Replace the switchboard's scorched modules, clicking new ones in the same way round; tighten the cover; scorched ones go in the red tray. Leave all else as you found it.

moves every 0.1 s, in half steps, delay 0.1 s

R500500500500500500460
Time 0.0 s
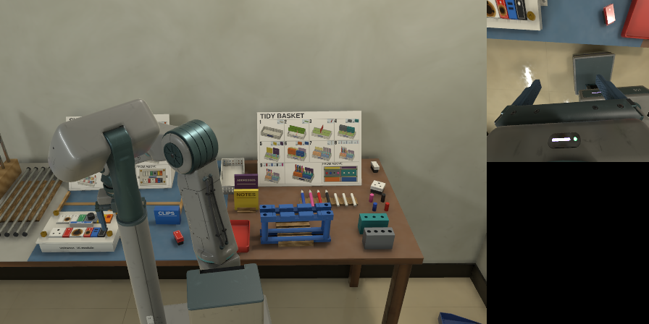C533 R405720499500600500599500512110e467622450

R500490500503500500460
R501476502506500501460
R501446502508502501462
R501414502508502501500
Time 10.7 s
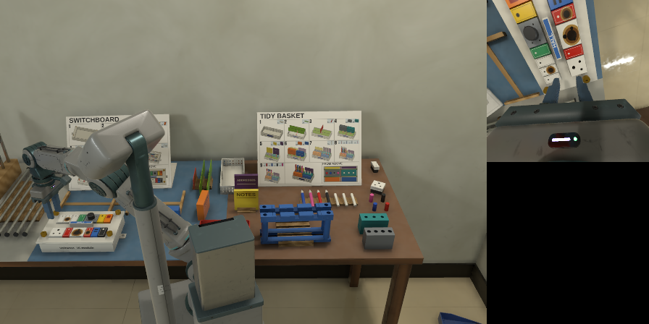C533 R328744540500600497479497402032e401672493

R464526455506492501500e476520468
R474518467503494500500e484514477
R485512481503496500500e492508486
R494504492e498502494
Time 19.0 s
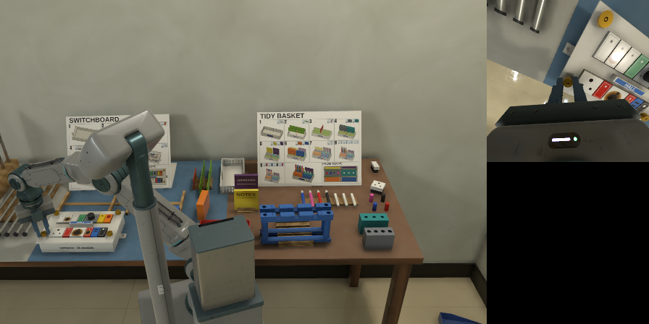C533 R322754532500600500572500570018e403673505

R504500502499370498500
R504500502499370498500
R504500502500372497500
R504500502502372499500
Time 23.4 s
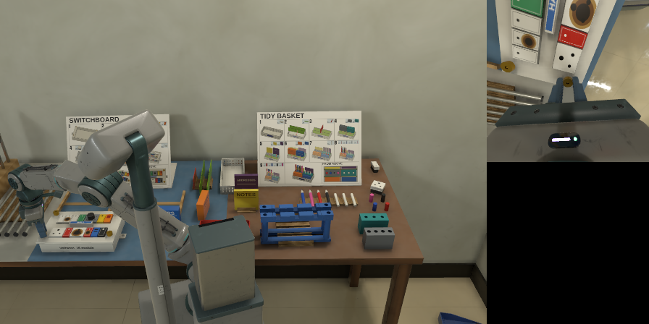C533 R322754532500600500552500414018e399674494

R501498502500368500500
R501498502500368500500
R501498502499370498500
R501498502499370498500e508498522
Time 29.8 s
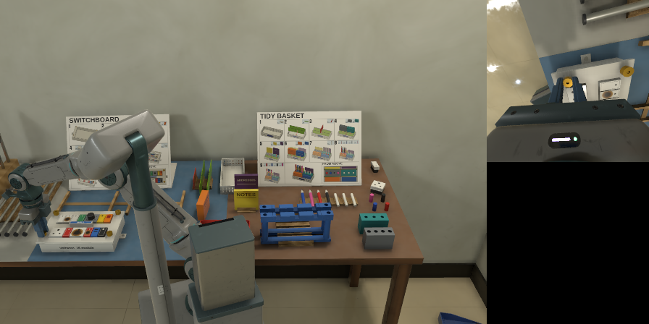C533 R322754532500600499490501600017e405673511

R503500503502372499500e506504521
R503500503502370499500
R503500503502370499500
R503500503500370500500
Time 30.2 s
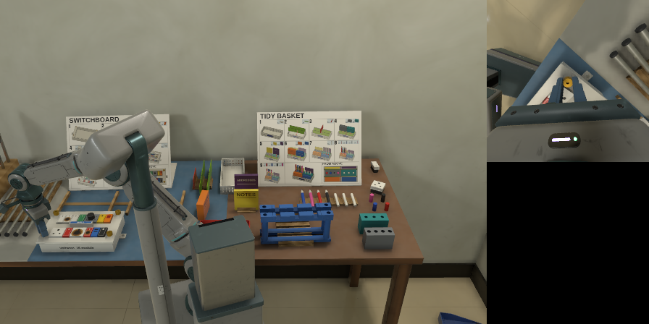C533 R322754532500600500416500555017e407674516

R503500503500370500500
R503500503502370499500
R503500503502370499500
R503500503502380499500
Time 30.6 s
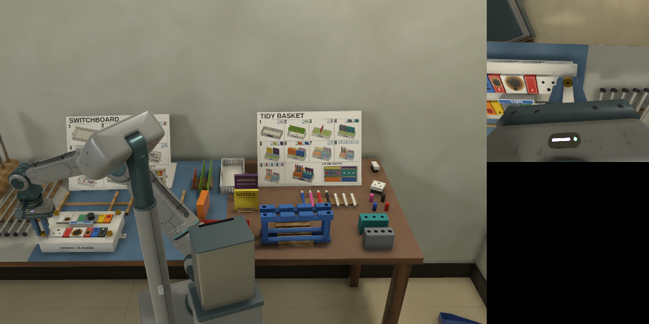C533 R322754532500600500405499469017e408676522

R503500503502420499500
hold
R503500503502494499500
hold
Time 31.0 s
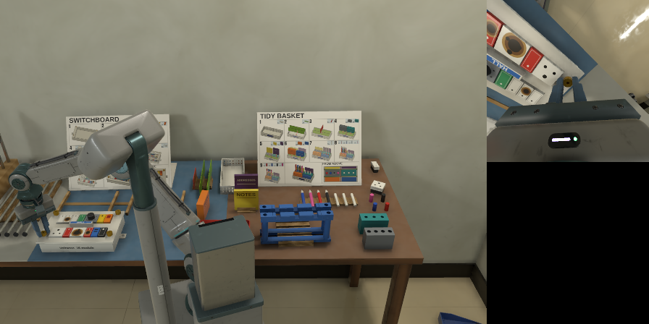C533 R322754532499600499429499429017e409677524

hold
R503498503502550499515
R503496503502600499500
R500496500500630500500
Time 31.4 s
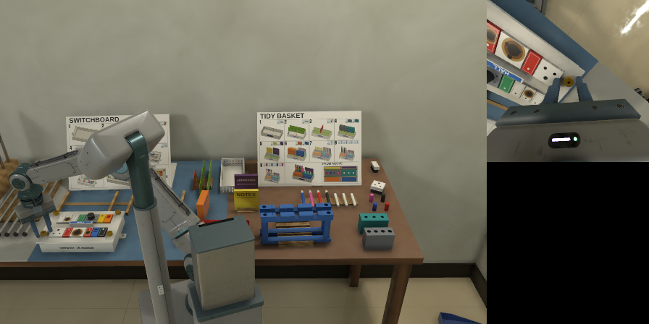C533 R323753533500600500411500454032e408676522

R499498498500630500500
R500498500500630500500
R502498499500630500500
R502498499500630500500
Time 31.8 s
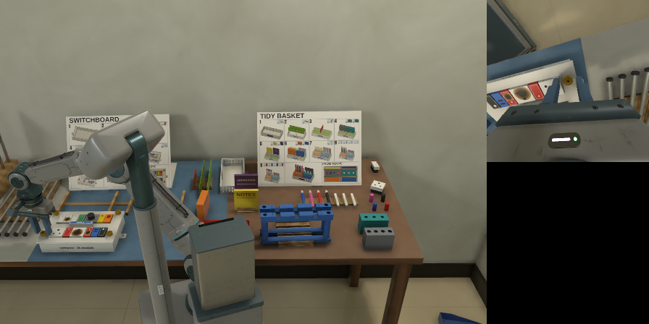C533 R323753532500600500409500541032e407674516

R500500500500630500500
R500500500501630502500
R500500500501630502500
R502498499500630500500
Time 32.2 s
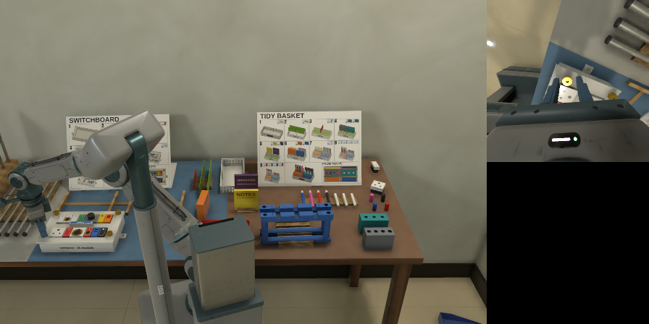C533 R323753532500600500475500597032e406673511

R500500500500630500500
R500500500500630500500
R500500500500630500500e488498466
R500498500500630500500
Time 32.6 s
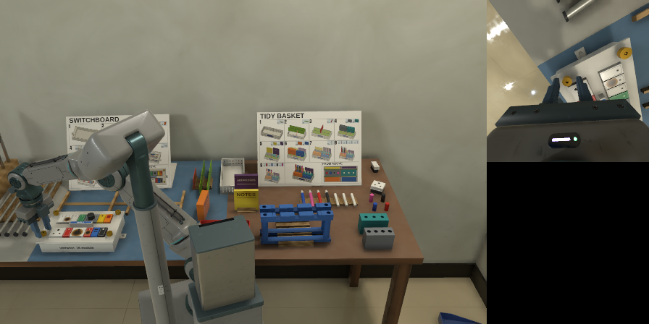C533 R323753532500600500561500580032e403673505

R500500497500628500500
R502500499500628500500
R500500500501630502500
R500500500501630502500
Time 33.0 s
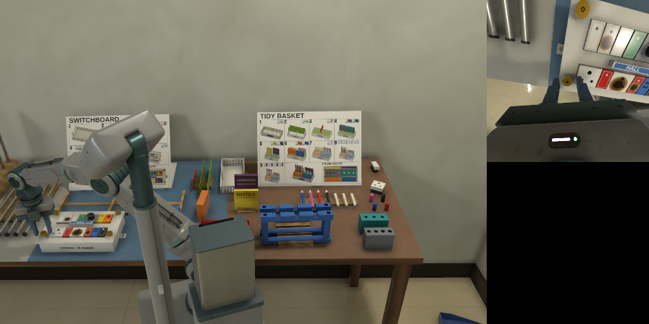C533 R323753532500600500600500503032e401673499

R500504500500630500500
R500504500500630500500
R500504500500630500500
R502500499501630502500
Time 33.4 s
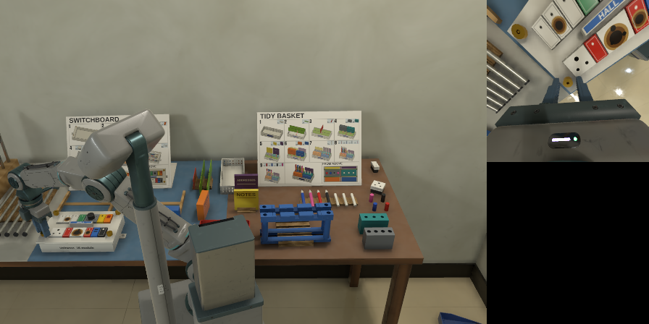C533 R323754532500600500564499424032e399674494

R500500500501612502468
R500500500500530500500
R500500500500438500500
R500500500500382500500
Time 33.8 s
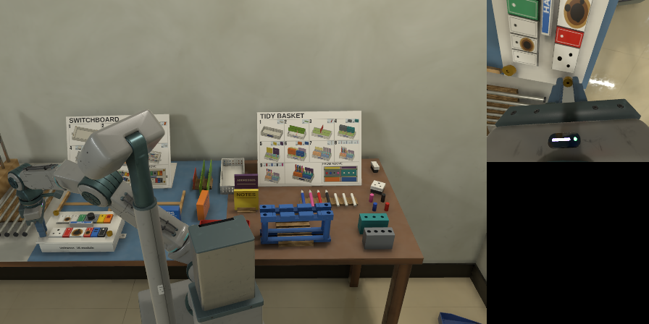C533 R323754532500600500542500409019e398674493

R501500502500370500500
R501500502500370500500
R501500502499370498500e508498522
R503500500499370498500
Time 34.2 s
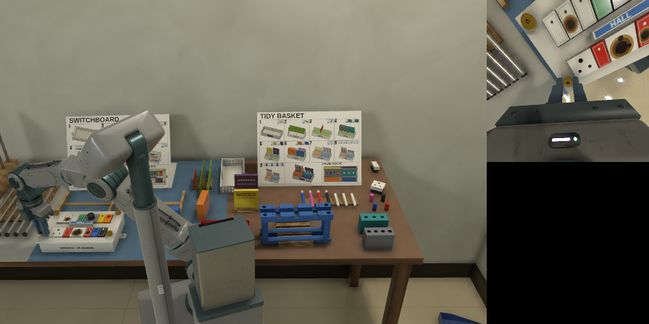C533 R322754532500600500597500476019e401673498

R503500500500370500500
R503500500500370500500
R503500500500370497500
R503500500500370497500
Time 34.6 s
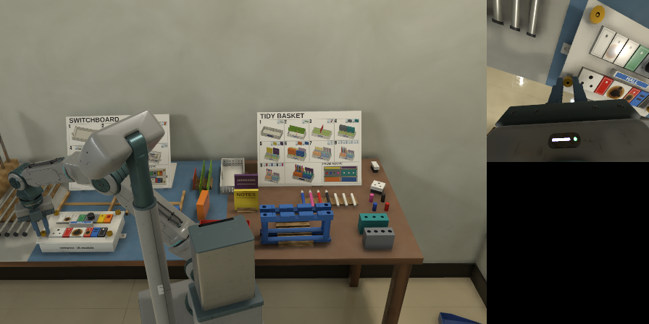C533 R322754532500600500579501561019e403673503

R503500500502370499500
R504500502502370499500
R504502502500370497500
R504502502500370497500
